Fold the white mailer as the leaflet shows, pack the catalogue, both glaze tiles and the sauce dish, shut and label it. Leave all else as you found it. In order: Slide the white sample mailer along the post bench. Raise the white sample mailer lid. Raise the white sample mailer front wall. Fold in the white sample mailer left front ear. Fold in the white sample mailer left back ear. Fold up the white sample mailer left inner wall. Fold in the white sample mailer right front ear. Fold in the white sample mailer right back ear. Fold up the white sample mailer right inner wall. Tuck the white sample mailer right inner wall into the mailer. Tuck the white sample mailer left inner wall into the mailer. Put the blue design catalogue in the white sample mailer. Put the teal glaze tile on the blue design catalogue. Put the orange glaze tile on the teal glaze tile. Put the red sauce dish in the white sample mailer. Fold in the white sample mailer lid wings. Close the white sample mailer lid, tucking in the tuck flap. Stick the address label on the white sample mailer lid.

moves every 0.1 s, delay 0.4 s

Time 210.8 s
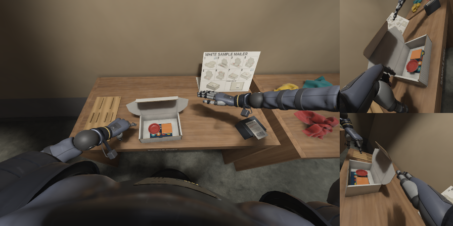C558 R556632341463593504426468560030t555604575i526643597m505653602r482645597l460623585e619538279 L443642309498598519437514424060t515505624i515402625m506457574r490460566l479461560e370580229 E508557

Rt512491505i499495506m500497503
Rt523465522i497484515m499489510r501494507l501498502
Rt512435539i496470523m499474518r503483515l504495506
Rt475414544i496471520m499466517r504476518l508489511
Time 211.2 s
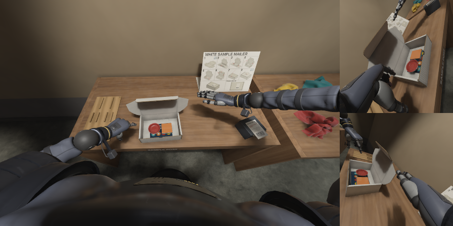C558 R556632341463593504426468560030t555604575i526643597m505653602r482645597l460623585e620539280 L443642310498598520437514424060t515505624i515402625m506457574r490460566l479461560e370580230 E508557

Rt445419528m500467511r504476514l509488512
Rt448447509i499490505m500479505r502484508l508487510
Rt472473498r501486505l504492506
Rt491489497l502496503
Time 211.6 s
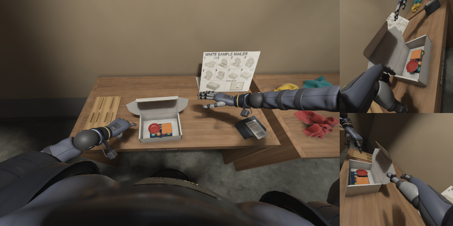C558 R556632341463593504426468560047t577571596i524627612m504641613r483638605l461621588e620539279 L443642310498598520437514424060t515505624i515402625m506457574r490460566l479461560e370580230 E508557

Rt495496499
Rt495499499 Lt500501500i501499500m500500505r500500502
Rt496500500 Lt500503500i503496500m499495523r499501515l501503506
Lt500506499i505494499m498472543r497485543l501499528
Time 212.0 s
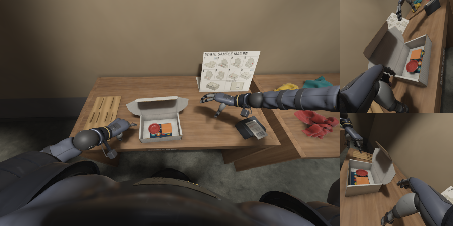C558 R556632341463593504426468560096t521492624i521607624m504607625r487612620l471604602e620539279 L443642310498598520437514424060t515505624i515402625m506457574r490460566l479461560e370580230 E508557

Lt500506499i505495499m497449543r496452552l497473546
Lm498444525r498438536l492443538
Lm501468507r500449511l492443515
Lm501484499r501479500l496462495
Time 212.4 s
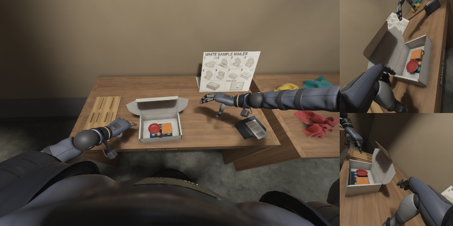C558 R556632341463593504426468560096t516488623i521606624m504607625r487607621l472604602e620539279 L443642310498598520437514424063t515506624i516399625m507457583r490461571l479462561e370580230 E508557

Lr500491499l500484493
Ll501492496
hold
hold
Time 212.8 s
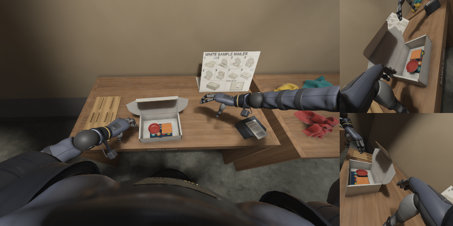C558 R556632341463593504426468560096t515487623i521606624m504607625r487607621l472604602e620539279 L443642310498598520437514424096t515512623i521397625m503400626r487403623l472412610e370580230 E508557

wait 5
R492504515503500495500e494505508 L516504509502500502500
R484508530506499491500e487513517 L532508518505499503500
R479510537506499490500e481513522 L541509524506499504500
R475510535506499491500e476511525 L544511526506499504500
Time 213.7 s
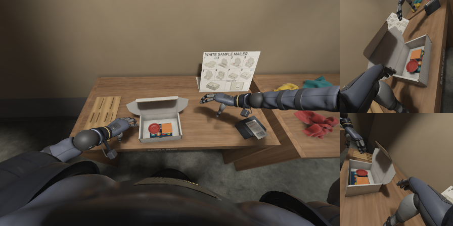C558 R556632341463593504426468560096t515487623i521606624m504607625r487607621l472604602e620539279 L443642310498598520437514424096t515512623i521397625m504394625r487394622l473397603e370580230 E508557

R467509523505499493500e476507522 L536513525505499503500
R458508505e481511517 L519515523
R465505496502500499500e489509509 L505517515501500500500
R483501496e497506503 L500517506
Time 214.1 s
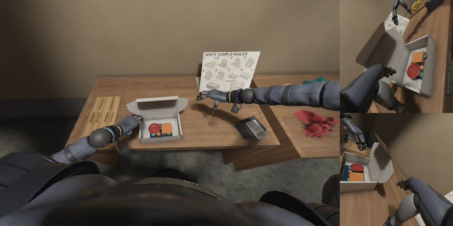C558 R551635351473596509423472557096t515487623i521606624m504607625r487607621l472604602e615543286 L453645316494597525437516424096t515512623i521397625m504394625r487394622l473397603e380598234 E508557

L499517501
L500515500
R501501500 L500512499
Lt504498501
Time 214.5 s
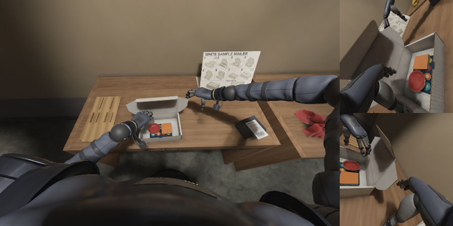C558 R536638356479597514420475555096t515487623i521606624m504607625r487607621l472604602e606546293 L463651326491595529437517424096t515512623i521397625m504394625r487394622l473397603e392612240 E508557

Lt507498501
Lt508497501
Lt508497502
Lt509496502
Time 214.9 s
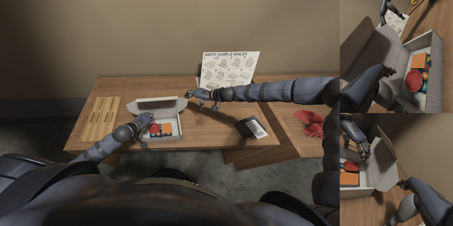C558 R535638357478597515421474555096t515487623i521606624m504607625r487607621l472604602e605547294 L463655326490595529437517424096t510514622i521397625m504394625r487394622l473397603e393613241 E508557

hold
Lt510496502
R499500500 Lt511495502
R500500490 Lt511495502
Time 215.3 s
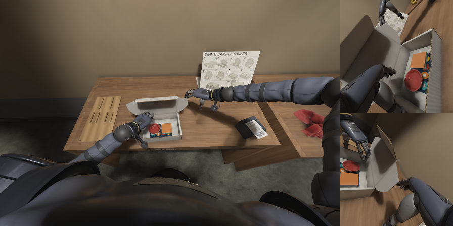C558 R535638357478597514421474555096t515487623i521606624m504607625r487607621l472604602e606547294 L464655326489595528437515424096t511514622i521397625m504394625r487394622l473397603e394613241 E508557

R501501478 Lt512495502
R502502471
R502502470 L498510499502500498500t512494502
R500505470i500499500
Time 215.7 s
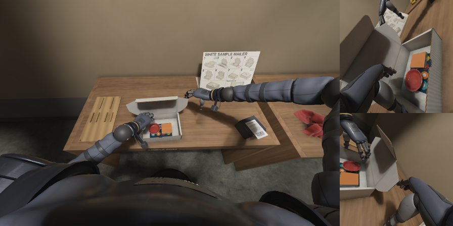C558 R535638356478597514421474555096t515487623i521606624m504607625r487607621l472604602e606547293 L463655326489595528437515424096t512514622i521396625m504394625r487394622l473397603e394613241 E508557

R496507471 Lt513494502
R490507473 Lt513493502
R483506476i501501500 Ll499499499
R476504485 Lt514493502
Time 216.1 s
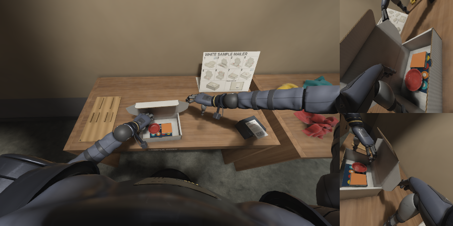C558 R536639345479597515421474555096t515487623i521606624m504607625r487607621l472604602e613549287 L463655327489595528437515424096t513514622i521396625m504394625r487394622l473397603e393613241 E508557

R472502496i502501500 Lt514492502
R471501505i503502499
R474501510
R482501509 L498510499t514491502
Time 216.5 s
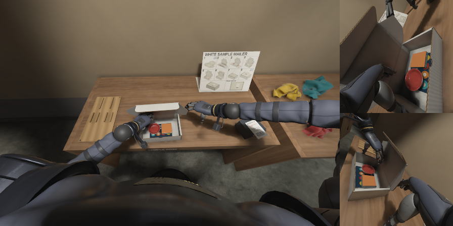C558 R533641334478597515421474555096t515488623i520605624m504607625r487607621l472604602e619556281 L463655327489595528436515424096t513514622i521396625m504394625r487394622l473397603e393613241 E508557

Ri502506498 Lt513492502
Ri502508497 Lt513493501
Ri502508497m501501500 Lt512495501
R498500502i502508497 Lt511496500
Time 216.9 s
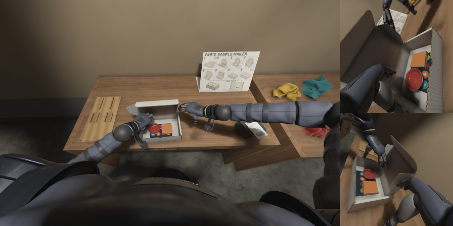C558 R523642334478597515421474555096t515488623i520601626m504607625r487607621l472604602e614560285 L463655327488595528436515424096t514514622i521396625m504394625r487394622l472399604e393613242 E508557

Ri501509497 Lt511496500
hold
Ri501507497 Lt507496501
Lt506495501
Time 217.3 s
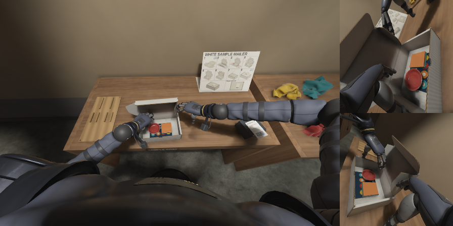C558 R521642335479597515421474555096t515487623i521602625m504606625r487607621l472604602e613560287 L463655327488595528436514424096t514513622i521396625m504394625r487394622l472399604e393613242 E508557

Lt505495501
Ri501503499 Lt502494501
Ri501502499 Lt507495502
Ri501501499
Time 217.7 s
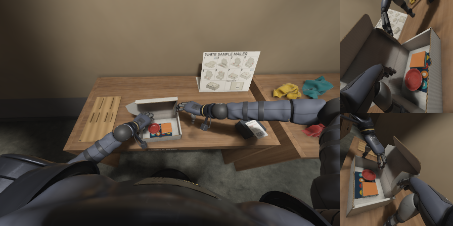C558 R521642335479597514421474555096t515487623i521607623m504607625r487607621l472604602e612560286 L463655326489595528436515424096t514514621i521396625m504394625r487394622l472399604e393613241 E508557

Lt507495502
Ri501500500
Ri500499500
Ri500497501 Lt507496502
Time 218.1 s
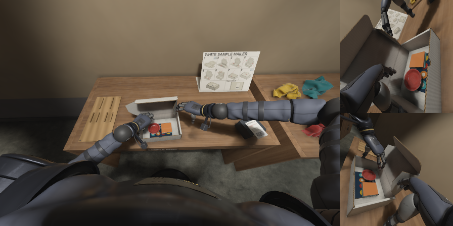C558 R521642335478597514421474555096t515488623i522608623m504607625r487607621l472604602e612560287 L463656326489595528437515424096t511513620i521396625m504394625r487394622l472399604e393613241 E508557

R503501501i500496502
R517501502499499500500i500495502
R530501500i500494502
R536501491499499499500i500494502
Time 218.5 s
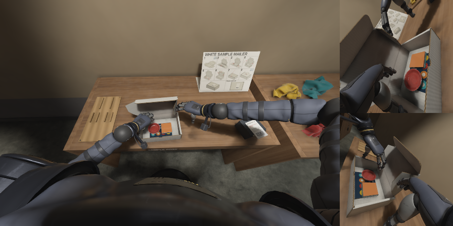C558 R521642335478597515421474555096t515488623i522607623m504607625r487607621l472604602e613560287 L463656326489595529437515424096t511513621i521396625m504394625r487394622l472398604e393613241 E508557

R533501479500499498500i500501500 L496503497500500497500
R521501469501501497500i500506498 L491485488498500494500
R503502462502503495500i500507498 L483470480497501491500t507497501
R477502460505504492500i500505499e505527486 L472466476496503490500t500501500
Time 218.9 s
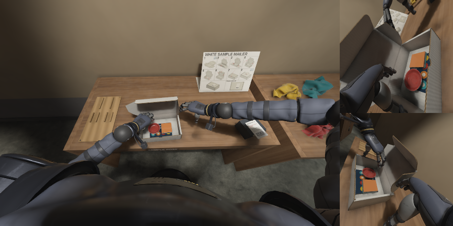C558 R528642335478597514420474554096t515488623i521600625m504607625r487607621l472604602e616557284 L463656326489595528437516424096t512513621i521396625m504394625r487394622l472398604e394613241 E508557

R461502468507505491500e490534505 L465474476495505491500t496502500
R459502489506504493500 L467483482496505492500t496503500
R466504508504503495500 L471489488496504494500t499502500
R470506516503503496500 L474491490497504495500t502502500e479444499
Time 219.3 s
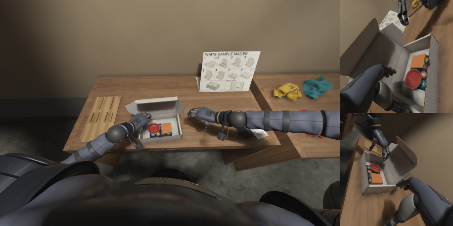C558 R537642322482597515420477555096t515487623i521604625m504607625r487607621l472604602e625557271 L460649321495597525437517424096t518509623i521396625m504394625r487394622l472398604e386606238 E508557

R473506514502503497500 L477493493498503496500t501501500e487456497
R475504512503502497500 L478495496499502497500e492467497
R476504510503502497500 L478496500499502498500e495477496
R476505511502502497500 L477497502e499490487
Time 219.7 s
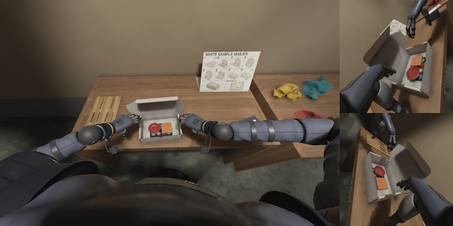C558 R523643317494597524421481558096t515487623i521605625m504607625r487607621l472604602e618569278 L447640313508598519435520427096t514512623i521396625m504394625r487394622l472398604e368578237 E508557

R479506513502502498500 L474498505500501499500e503502479
R485510516 L469498509500500498500e505508478
R490514518501501499500 L465497513501500498500e507515479
R494516513 L466496521502500498500e510527485
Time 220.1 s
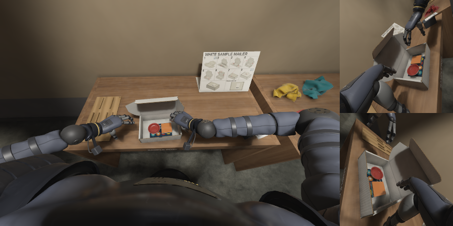C558 R511645322500596528422482560096t515487623i521604625m504607625r487607621l472604602e606574288 L437638311514598516433522429096t515513623i521396625m504394625r487394622l472398603e363563235 E508557

R497518506 L469497529e511536497
R499517501 L479499539501501499500e507533518
R501515500 L489500547
R502512500 L497500550
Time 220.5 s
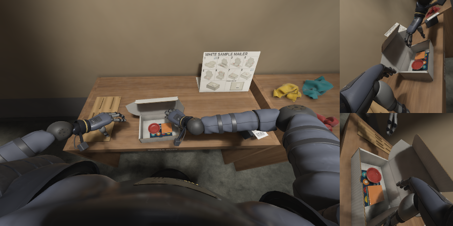C558 R504649329503595530423483562096t515487623i521604625m504607625r487607621l472604602e597578293 L424637315516597517433523429096t515513623i521396625m504394625r487394622l472398603e366565226 E508557

Rt504502501 L503501548
R505511501 L520503536
R506510501t507504502 L539505519
Rt508505502 L537505505
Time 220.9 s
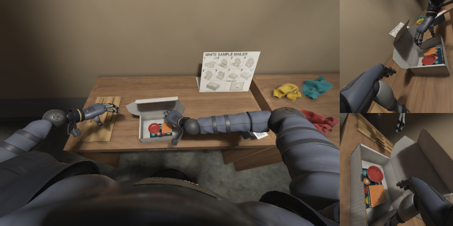C558 R503655331503595530423483562096t512486622i521604625m504607625r487607621l472604602e595581293 L415636331518597518433526431096t515513623i521396625m504394625r487394622l472398603e368578234 E508557

Rt508505502 L519501501
Rt508505502 L506500500
Rt508505502
Rt509505502
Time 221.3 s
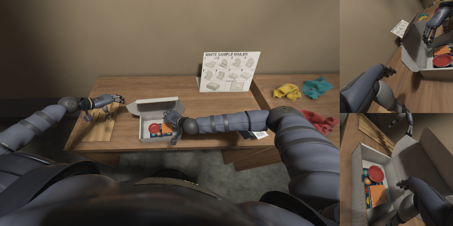C558 R503655331505596529423486562096t511485622i521604625m504607625r487607621l472604602e594581294 L423638346518597518433525430096t515513623i521396625m504394625r487394622l472398603e368577251 E508557

Rt510506502
hold
Rt510506502
Rt510506502
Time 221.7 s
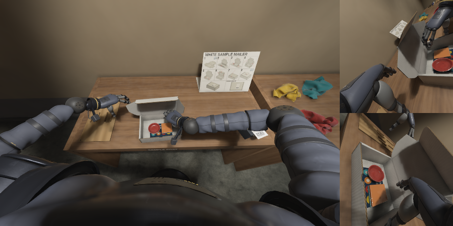C558 R503655331506596528423486562096t512486622i521604625m504607625r487607621l472604602e594580294 L427638346518597519433526430096t515513623i521396625m504394625r487394622l472398603e368578253 E508557

Rt511506502
Rt511507502
hold
Rt511507502
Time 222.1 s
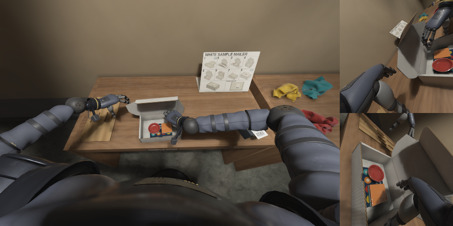C558 R503655331506596528423486562096t513487622i521604625m504607625r487607621l472604602e594580294 L427638346518597519433526430096t515513623i521396625m504394625r487394622l472398603e368578253 E508557

Rt512508502 L501501492
L502502480
L504503472
L505503470
Rt512508502 L507504471
Rt512506501 L509507472i500498499
Rt512505501 L514508476
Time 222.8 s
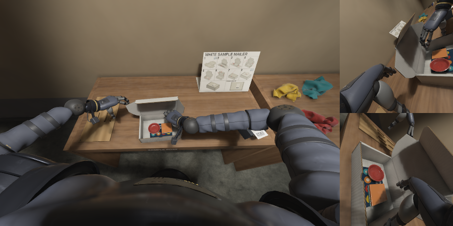C558 R503655331506596528423487562096t514486622i521604625m504607625r487607621l472604602e594580294 L427638341518597519433526430096t515513623i521396625m504394625r487394622l472398603e367575250 E508557

Rt511504501 L520507480i501497499
L524505489
Rt510504500 L526503500i503495498
Rt509504500 L525501510
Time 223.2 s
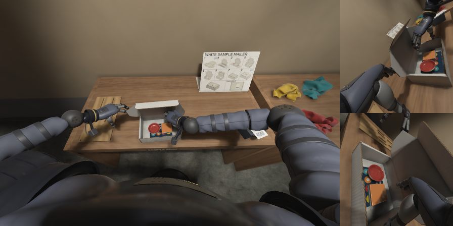C558 R503655331506596528423487562096t514487622i521604625m504607625r487607621l472604602e594579295 L430640329518597519433526430096t515513623i520396625m504394625r487394622l472398603e365568243 E508557

Rt510504501 L523501516
Rt507504501 L515501514i503494498
L507500507500500500500
Rt503506501 L502500502i501493497
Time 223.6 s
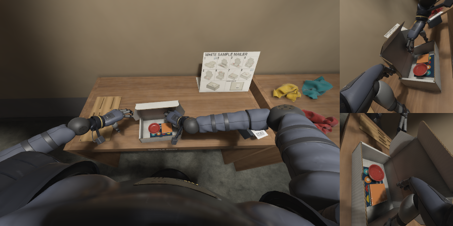C558 R504655331506596528423487562096t514487622i521604625m504607625r487607621l472604602e594580295 L439642324518596519433526430096t515513623i519396625m504394625r487394622l472398603e368578239 E508557

Rt505506502 Li501495498
Rt505506502
R503508500502500503500t507505502
Rt508505502 Li501495498
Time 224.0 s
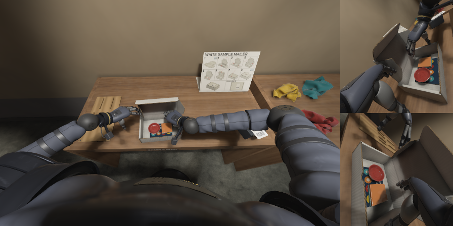C558 R503655331506596528423486562096t513486621i521604625m504607625r487607621l472604602e594580294 L445642328518597519433526430096t515513623i522395624m504394625r487394622l472397603e372586241 E508557

hold
Li500495498
Rt503506502
R503509500t506505502
Rt507505502
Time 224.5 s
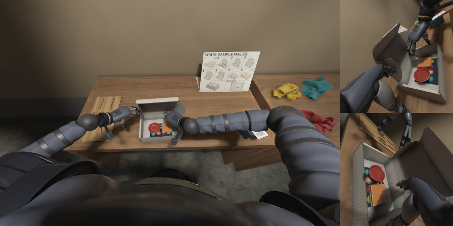C558 R503655331505596529423486562096t511486621i521604625m504607625r487607621l472604602e594580294 L445642328518597519433526430096t515512623i522394624m504394625r487394622l472397603e372587241 E508557

Li501498499
hold
hold
hold
Li501496498
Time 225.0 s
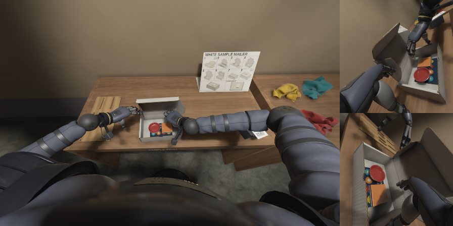C558 R503656331505596529423486562096t511486621i521604625m504607625r487607621l472604602e594580294 L445642328518597519433526430096t515512623i521392623m504394625r487394622l472397603e372587241 E508557

hold
Li501495498
hold
Li501494497
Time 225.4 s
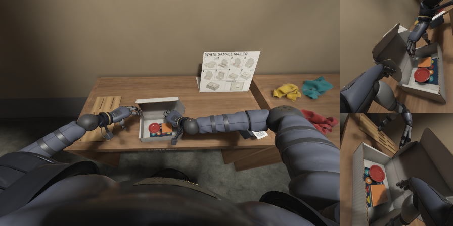C558 R503656331505596529423486562096t511486621i521604625m504607625r487607621l472604602e594580294 L445642328518597519433526430096t515512623i521395624m504394625r487394622l472397603e372587241 E508557

Li501494497
hold
Li501493497
hold
hold
Li501493497
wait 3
Li501493496
hold
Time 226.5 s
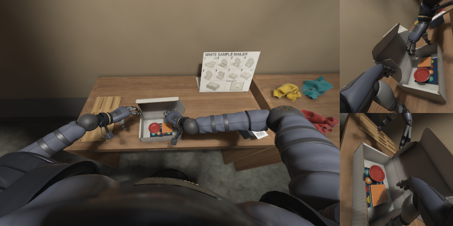C558 R503656331505596529423486562096t511486621i521604625m504607625r487607621l472604602e594580294 L445642328518597519433526430096t515512623i521395624m504394625r487394622l472397603e372587241 E508557

Li501492496
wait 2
Li502492496
hold
Rt506513505i500496501m500496500r500495500l500497502 L500500501t500491502i501501500m500505501r500504500l500504502
Rt504519504i500488501m500488500r500487500l500491505 L491500500t500483501i500512501m500513500r500511500l500510505
Rt504518503m500488500r500488500 L481501499500501500500i500513501r500511500l500510505
Ri500492499m500488500r500488500l500491504 L476501499t500489500i500512500m500511500r500511500l500508503
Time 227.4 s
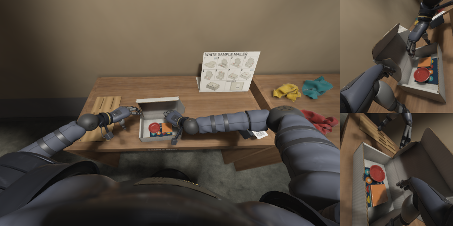C558 R503656331505596529423486562096t511486621i521604625m504607625r487607621l472604602e594580294 L445642328518597519433526430096t515512623i521393624m504394625r487394622l472397603e372587241 E508557

Rt505518502i500493499m500489500r500495500l501491503 L477501500499501500500t499494500i500510500m500505500r500511500e486462509
R502510505t505515501i500497499m500495500r500495500l500497501e509524482 L486501502i500506500m500505500r500504500l500503501
Rt504506501i500496500m500496500r500496500l500496501e511535472 Lt500498500i500501500m499500500r500504500
Rt501504500e510535469 Lt500494500i500501500m500501500l500501500
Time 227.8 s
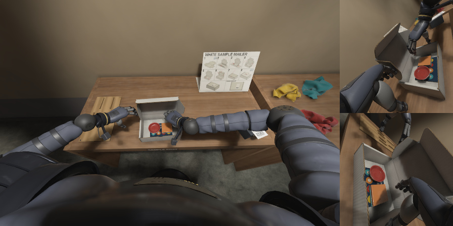C558 R503655330506596528423486562091t510489622i521593626m504596625r487595621l472597606e593580295 L441642327518596519433527431078t516498624i521404625m504405625r487403622l472406607e369581242 E508557

Rt501507500i500495500m500497500e506533470 L501499497t501500500i500502500m500503500
Rt500502500i500499500m500499500e502532471 Lt500497500i500503500m500502500
Rt500499500e498530471 Lt500503500i500501500m500503500
Re495529471
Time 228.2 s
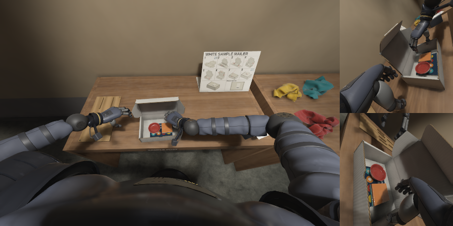C558 R504658330504596529423485562065t515507624i521587625m504587625r487588621l472590609e596587288 L434642326519597518432526431065t515492624i521413625m504411625r487412622l472411609e365570243 E508557

Ri500501500e492529471 Lm500501500
Re489528471
Re486527470
R499500500e483525470
